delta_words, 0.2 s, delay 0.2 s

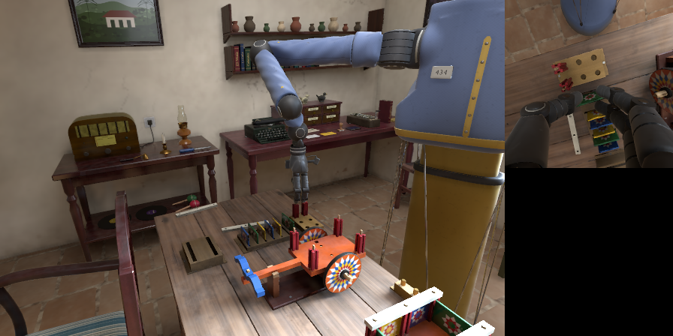R 164 525 1084, 2 100 -4, 7 -5 -100, 21, tips 0 -22 177, 15 22 178, -15 21 178. Base. Camera 676, -1 34 94, 100 4 0

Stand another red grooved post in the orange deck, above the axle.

R left 11 down 25 away 52 cw 2 open 1t500499500i500500500m500499500 B500500500
